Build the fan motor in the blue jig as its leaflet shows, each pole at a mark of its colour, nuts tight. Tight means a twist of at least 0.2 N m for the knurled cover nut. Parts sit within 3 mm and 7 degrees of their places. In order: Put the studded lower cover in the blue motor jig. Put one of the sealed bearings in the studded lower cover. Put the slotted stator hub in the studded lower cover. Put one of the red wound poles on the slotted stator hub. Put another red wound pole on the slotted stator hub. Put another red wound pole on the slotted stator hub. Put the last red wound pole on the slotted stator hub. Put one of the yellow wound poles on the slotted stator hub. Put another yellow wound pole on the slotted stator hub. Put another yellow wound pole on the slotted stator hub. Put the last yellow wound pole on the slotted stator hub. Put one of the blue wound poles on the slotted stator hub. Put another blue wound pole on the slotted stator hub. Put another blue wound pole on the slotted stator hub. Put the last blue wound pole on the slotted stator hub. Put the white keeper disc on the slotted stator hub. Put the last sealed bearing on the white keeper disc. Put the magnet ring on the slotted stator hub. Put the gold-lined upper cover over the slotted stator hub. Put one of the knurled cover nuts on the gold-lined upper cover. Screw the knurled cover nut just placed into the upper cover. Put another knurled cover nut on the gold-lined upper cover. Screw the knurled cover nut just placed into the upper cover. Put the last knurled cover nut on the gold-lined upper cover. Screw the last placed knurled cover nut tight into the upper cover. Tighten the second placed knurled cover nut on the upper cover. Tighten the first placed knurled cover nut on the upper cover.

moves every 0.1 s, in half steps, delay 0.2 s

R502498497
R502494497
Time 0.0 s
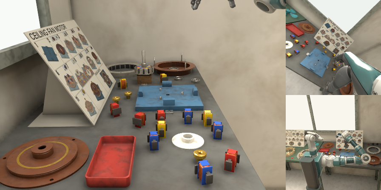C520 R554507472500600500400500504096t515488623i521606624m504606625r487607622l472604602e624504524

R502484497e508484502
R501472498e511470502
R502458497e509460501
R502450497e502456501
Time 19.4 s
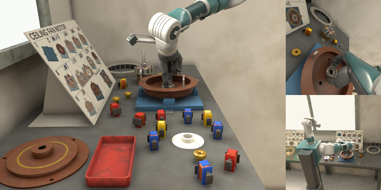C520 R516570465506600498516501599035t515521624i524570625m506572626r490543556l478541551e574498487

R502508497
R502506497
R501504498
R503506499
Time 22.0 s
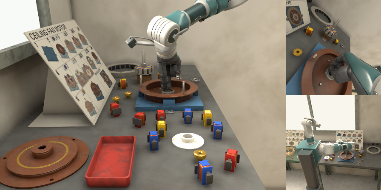C520 R515572465506600498516501599000t517550618i524554624m505548620r490543556l478541551e573498485

R509510496t497469505i501522502m501525505r500498505l501498507
R509510496499498497500t497463505i501523503m501530505r500498508l500499505
R507510500i501528503m501523502l500499503
Rt500486501i500529501m501513500r500499505l500500502
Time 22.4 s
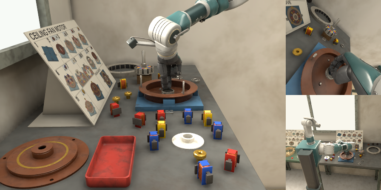C520 R515572465505600498516501599002t516541620i524557623m505558623r490542558l479540554e573499485

R508502507i500527500r500500502
R509476508i499506499m500501500r500500502l501500502
R520446518i500494500r500500501
R533428535501498503500
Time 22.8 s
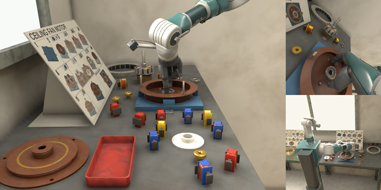C520 R516572466507600497515502599059t514512624i524590625m507582625r490540565l478540558e574498487

R539428548501496503500t501501501i500494500
R540440551e533452556
R544462553502496501500e539458552
R552486562502496501500e557470558
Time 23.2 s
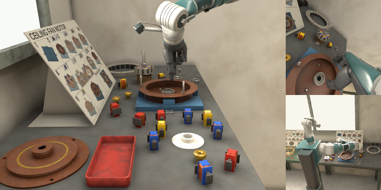C520 R522559474505600498514502599055t515512624i524582625m506581625r490540566l479539559e581490499

R559508571501496503500
R557520570501496503500
R554536566502494501500
R556554567502494501500
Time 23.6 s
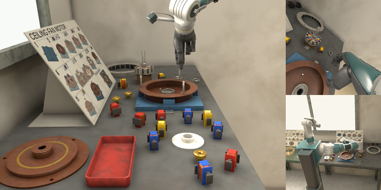C520 R533557488503600499511501599054t515513625i524581625m506581625r490540566l479539559e594485511

R558564568501496503500
R556564567501496503500
R547552555501496503500
R535538539
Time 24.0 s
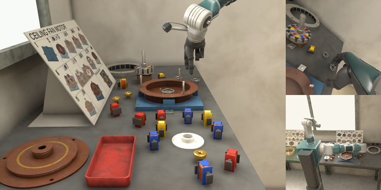C520 R544569502502600499507501600054t515513625i524581625m506581625r490540566l479539559e606485517

R520522521
hold
hold
hold
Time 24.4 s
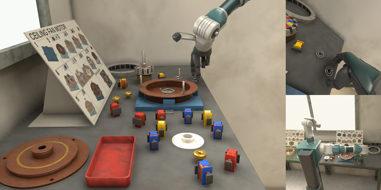C520 R550576510501600500505500600054t515513625i524581625m506581625r490540566l479539559e610485518

hold
R501508498t500502500i500497500m500497500
R498516499501500503500t500504500i500495500m500495500
R498520499i500495500m500495500
R501516498t500504500i500495500m500495500
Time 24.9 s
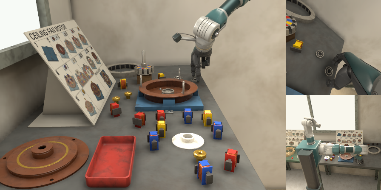C520 R550577510501600500506500600051t515513625i524580625m506579625r490540566l479539559e610486518

R501510498t500504500i500495500m500495500
Rt500505500i500495500m500495500
Ri500495500m500495500
Rt500506499i500495500m500495500
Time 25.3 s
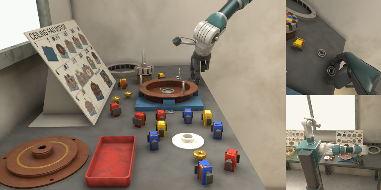C520 R549580510500600500506500600043t515516625i524574625m506574625r490540566l479539559e609487518

Ri500495500m500495500
Rt500506500i500495500m500495500
Rt500504500i500495500m500495500
Rt500499500i500495500m500501500
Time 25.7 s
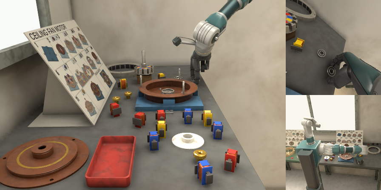C520 R549580510500600500506500600033t515521624i524570625m506568625r490540566l479539559e609487518

Rt500501500i500499500m500499500
R501502494t500507499i499497499m500497499r500500499
R496486484498500499500t501513498i499495499m500494498r500500497l500500498
R485466470t501516496i499492498m500493497
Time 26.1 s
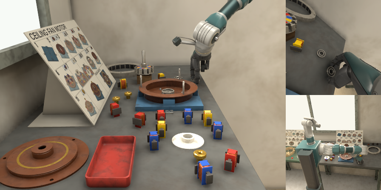C520 R549580510500600501506499600031t515521624i524567626m506567625r490540566l479539559e609487518

R466440451m500493497r500500497l501500497
R453424429i499492498m500492498r500500497
R446414421t501514497l501501498
R445416420r500500497l500500498
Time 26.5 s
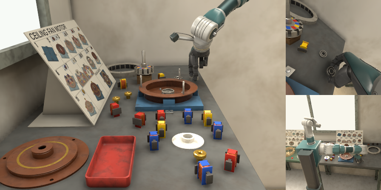C520 R544571503500600500506500600028t515524624i524567626m506566625r490540563l479539557e604486516

R447436423
R449460424m499492497r500500497l500500498
R449484424e433506452
R447504423r500501497l500501498
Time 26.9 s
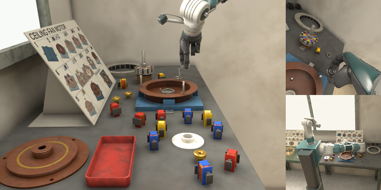C520 R533557487500600500506500600028t515524624i524567625m507565626r490540560l479540554e592486509

R451536428
R459562435
R468562447r500501499l500501499
R475548460
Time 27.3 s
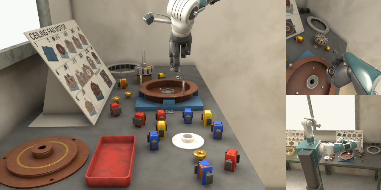C520 R522560471501600500506500600027t515524624i524567625m506565625r490541557l478541552e579491496

R488528477
R498514492r500501499
R503506499
hold
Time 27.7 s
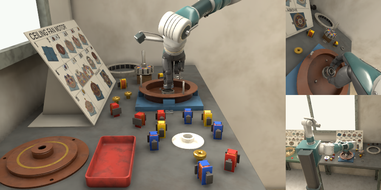C520 R517569465501600500506500600027t515524624i524567625m506565625r490542557l478542551e575495490

R501500498
hold
hold
hold
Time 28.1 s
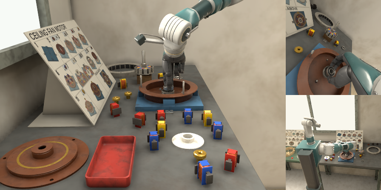C520 R517570465500600499506500600027t515524624i524567625m506565625r490542556l478542551e575495490

R501502498503500499500
R501506498504500500500
R501506498
R501504498
R501504498
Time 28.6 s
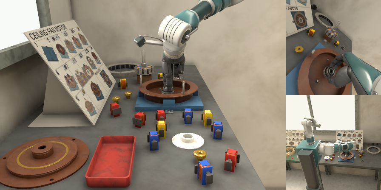C520 R517571465500600501506499600027t515524624i524567625m506565625r490542556l478542551e575496489

hold
hold
R501502498t501508499i499496499m500496499
Rt500501500i500501500m500500501
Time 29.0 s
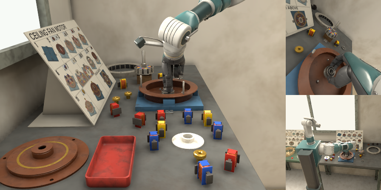C520 R517572465500600501506499600027t515523624i524567625m506565625r490542556l478542551e574496489

Rt500499500m500501500
Ri500502500m500503500
Rt500499499i500502500m500503500
R503498499t500498500i500503500m500504501
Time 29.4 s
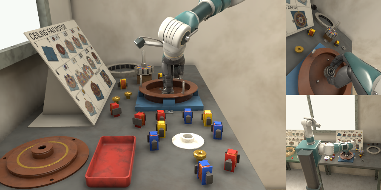C520 R517572465500600502506498600031t515521625i524568626m506565625r490542556l478542551e574496488

R499480509500498500500t500492500i500509500m500514501r500500503l500499501
R493458524500496500500t500493500m501516501r500499504l501498505
R481442554500492500500t500497500m501510500r500497504l500499504
R471438578500488500500m501502500r500499505l500499503
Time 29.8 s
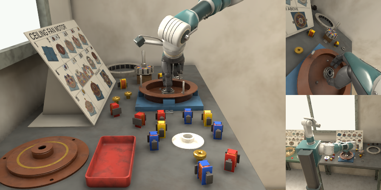C520 R516568467501600501505498600046t515515624i524576626m506577625r490542558l478540553e575494491

R461434600500486500500m500498500l500500502
R459430608499484502500r500500504
R458426610499484502500l501500502
R458428610500484500500r500500502
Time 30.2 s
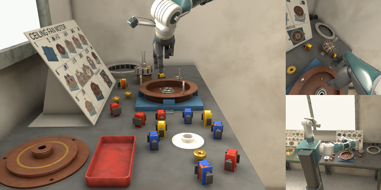C520 R509557484501600501496499600048t515515624i524578626m506579625r490541563l478540556e578487497

R460446602500484500500r500500502l500500502
R465466593501486503500
R474488573501488503500
R482500552502492501500
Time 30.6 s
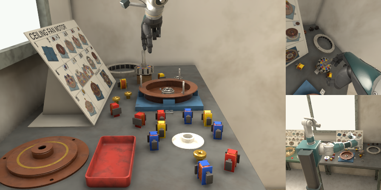C520 R501544506501600500485500599048t515516624i524578626m506578625r490540566l478540558e583479504

R491504525l501499501
R499502506
hold
hold
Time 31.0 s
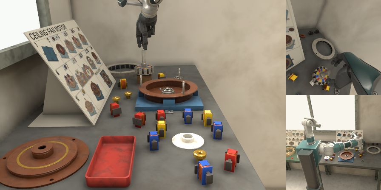C520 R497544516501600500480500598048t515516624i524578626m506578625r490540566l479539560e583478504

hold
hold
R500498496
hold
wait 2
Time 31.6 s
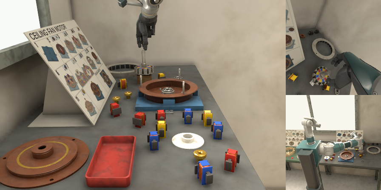C520 R497544516500600501480499598048t515516624i524578626m506578625r490540566l479539560e583478504

R504514498499508502500t500505500i500495500m500495500
R504530498499516502500
R502546497500514500500t500505500i500495500m500495500
R502554497t500504500i500494500m500495500
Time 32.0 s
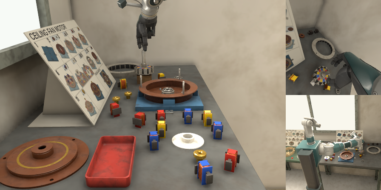C520 R497547516500600500486500599041t515519624i524574626m506575625r490540566l479539560e582480503

R504556498500502500500t500504500i500494500m500495500
R505552499t500504500i500494500m500495500
R504540498t500504500i500494500m500495500
R502526497t500504500i500494500m500495500
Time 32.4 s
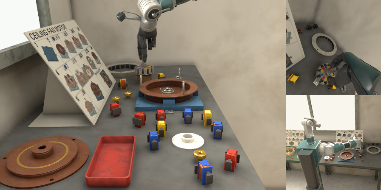C520 R497559516500600500489500599030t515523624i524567626m506569625r490540566l479539560e580485500

R501512498t500504500i500494500m500495500
Rt500505500i500494500m500495500
Rt500505500i500499500m500495500
Rt500505500m500495500
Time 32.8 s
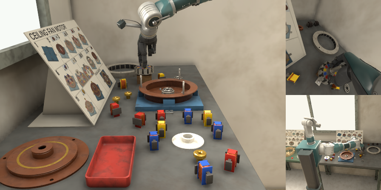C520 R497563516500600500489500599021t515527624i524562626m506564625r490540566l479539560e579487498

Rt500501499i499499499m500499499
Rt501509497i498491497m500496497r500500499l500500499
Rt501517494i498488496m500492496r500500497l500500497
Rt501518495i498488497l501500497
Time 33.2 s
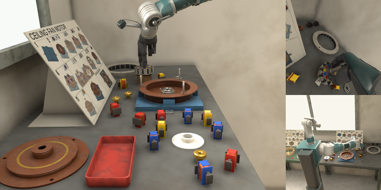C520 R497563516500600500489500599017t515529624i524561626m506561626r490540566l479539560e579487498

Rt501518495m499492497r500500497
R504494498r500500497l501501497
R504476498t502518494i498489496
R505456496t502519493m500491496r500500497
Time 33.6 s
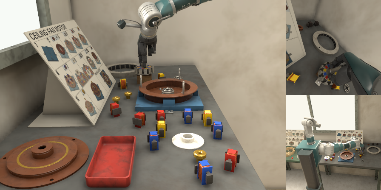C520 R497563516500600500489500599014t515531624i524559626m506560625r491540563l480539556e579487498

R504438489t502521492i498487495m500490495r499500497l500500498
R509436480t502524491i497487495m500489495l500500498
R517448454500498500500i497486495r500501497l500500498
R528466431500496500500r500501498l500501498
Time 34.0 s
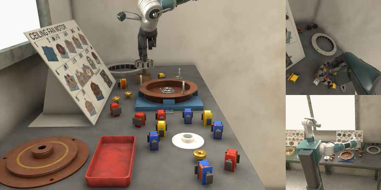C520 R498553514500600500489500599013t515531624i524559626m506560625r490540559l479540553e581482502

R538482406498494499500t503524491r500501498
R544492391498494499500
R545496381500494500500
R547498377500494500500r500502499l500501500
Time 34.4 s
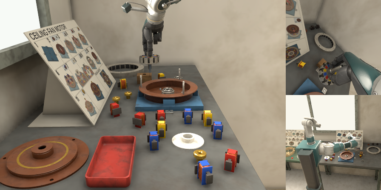C520 R503549500500600500486500599013t515531624i524559626m506560625r490541557l479541551e583481504

R547498382499494497500
R545502390499494497500
R535508412
R524512438500498500500
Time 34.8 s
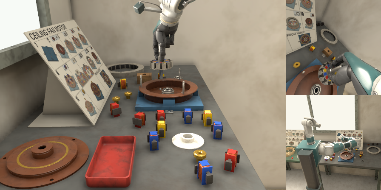C520 R514549473500600500481500598013t515531624i524559626m506560625r490543556l478542551e580483500

R513510469
R507508488
hold
R501500498
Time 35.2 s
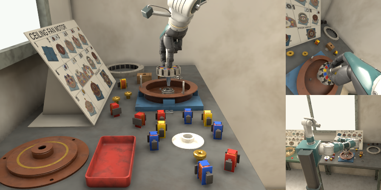C520 R517551464500600500480499598013t515531624i524559626m506560625r490543556l478542551e578485498

R501498498
hold
hold
hold
hold
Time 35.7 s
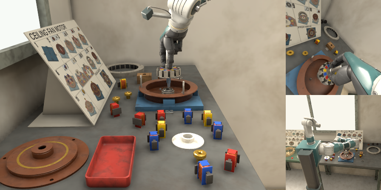C520 R517552465500600500480500598013t515531624i524559626m506560625r490543556l478542551e578485497

R501496498
R498498499502500501500
hold
R501500498
R501502498
R501506498
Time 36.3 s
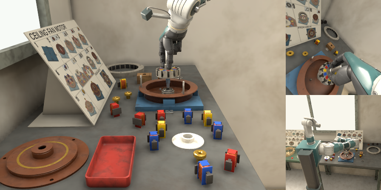C520 R516552465500600501480499598013t515531624i524559626m506560625r490543556l478542551e578486497

R501508498
R502508497
R502508497
R504508498
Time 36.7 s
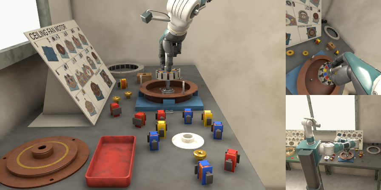C520 R516555465500600501480499598013t515531624i524559626m506560625r490543556l478542551e578487497

R504508498
R503508499
R501508498
R501508498
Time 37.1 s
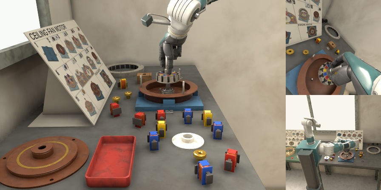C520 R516557465500600501480499598013t515531624i524559626m506560625r490543556l478542551e578487496

R502508497
R504508498
R504508498
R503508499
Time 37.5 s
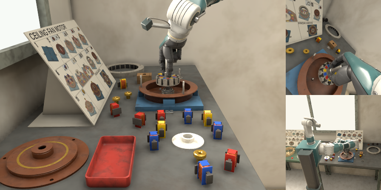C520 R516559465500600501480499598013t515531624i524559626m506560625r490543556l478542551e578488496

R501508498
R501508498
R504506498
hold
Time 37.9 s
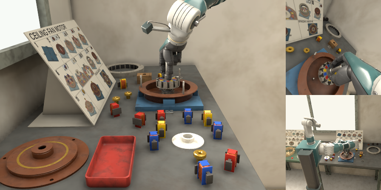C520 R516562465500600501480499598013t515531624i524559626m506560625r490543556l478542551e578489496

hold
R501496498
R501498498t503522492i498487495m499490496
R501498498500502500500t501510497i499494498m500495498
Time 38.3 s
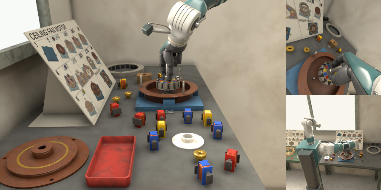C520 R516562465500600501480499598013t515531624i524559626m506560625r490543556l478542551e577490495

Rt500499500i500501500m501500500
Rt500499500m501501500
Rt500499500i499502500m500502500
Rt500499500i499502500m500502500
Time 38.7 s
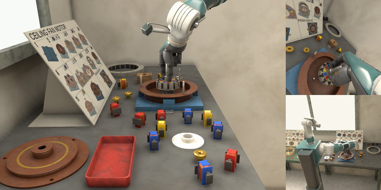C520 R516562465500600501481499598017t515529624i525560626m507562625r490543556l478542551e577490495

Rt500497500i499504500m500504500
R504486498t500492500i500511499m500508500r500500503l500499501
R503468499t500494500i500509499r500499504l500498505
R501456498t500497500r500498507l500499504
R501454498i500501500m500501500r499499504l500499503
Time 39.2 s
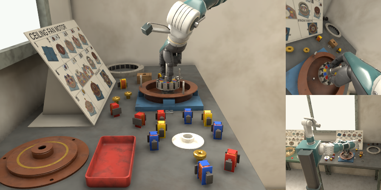C520 R516561465500600501481499598029t515524624i524567626m506568625r490542558l478541552e577489496

R502466497r499501503l501498503
Rr500500502l501499503
Rr500500502l501500503
hold
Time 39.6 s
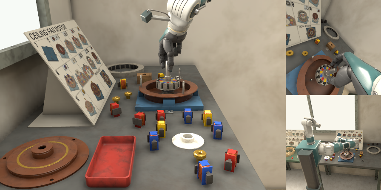C520 R516553465500600501481499598033t514523624i524571625m506570625r490541563l478539556e578486497

Rr500500501
Rt501499501i500503501m500499499l500500501
Rt500490502i498513503m499487491r500499501
Rt500477501i496525501m499478475
Rt500470499i494528498m500475460
